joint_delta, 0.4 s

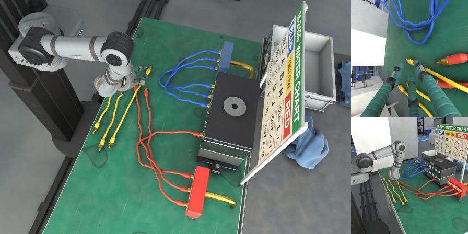R joints 54 -57 72 137 -32 -81 -155, 428 115 51, 25 78 -58, 73 -54 -41, 34. Torso joints 829. Base. Camera 717 -647 1081, -6 48 -88, 97 23 6

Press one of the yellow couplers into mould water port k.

R474509499460457537519500 B500500500
